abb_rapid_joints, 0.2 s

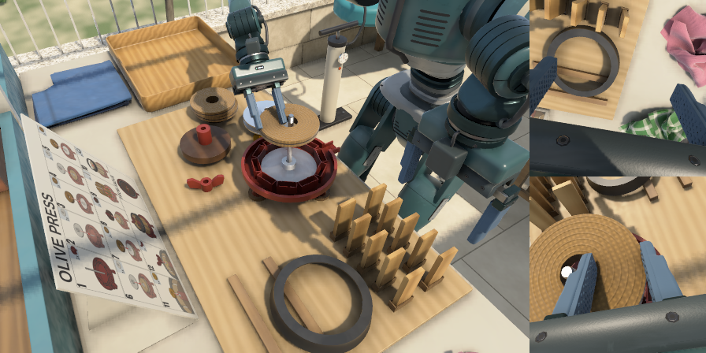R joints 90 46 -99 113 -78 35 -22, 440 -19 209, 13 73 -67, 98 -17 1, 43. L joints -20 127 20 108 122 -77 27, 403 356 305, 0 0 -100, 0 100 0, 110. Torso joints 421. Base. Camera 768 524 694, -35 -61 -71, -86 51 -1
T_ROB_R: MoveAbsJ [89.7,46.0,-98.8,113.1,-77.8,35.2,-21.9], vmax, fine, tool0;
T_ROB_R: g_MoveTo 42.8;
T_ROB_L: MoveAbsJ [-19.6,126.8,20.0,107.6,122.3,-77.0,26.6], vmax, fine, tool0;
T_ROB_L: g_MoveTo 110.0;
Set_torso [421.0];
Set_base [0.0,0.0,0.0];

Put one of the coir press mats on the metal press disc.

T_ROB_R: MoveAbsJ [84.5,45.3,-100.8,111.3,-81.4,31.3,-23.9], vmax, fine, tool0;
T_ROB_R: g_MoveTo 32.8;
Set_base [-0.1,-0.1,0.0];
